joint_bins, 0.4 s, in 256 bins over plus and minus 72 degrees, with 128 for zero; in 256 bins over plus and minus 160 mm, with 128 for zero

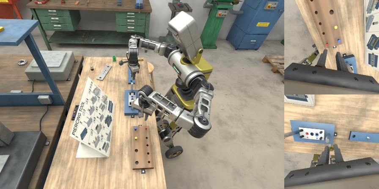R joints 93 42 -77 116 99 -103 71, 375 -143 181, 0 0 -100, 6 -100 0, 17. L joints 101 52 -89 108 99 -97 101, 419 219 176, 0 1 -100, 70 -71 0, 29. Torso joints 413. Base. Camera 631 694 921, -26 -64 -73, -95 32 5

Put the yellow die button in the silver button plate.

126 100 123 107 120 132 146 1 128 128 128 128 128 128 128 66 128 128 128 128
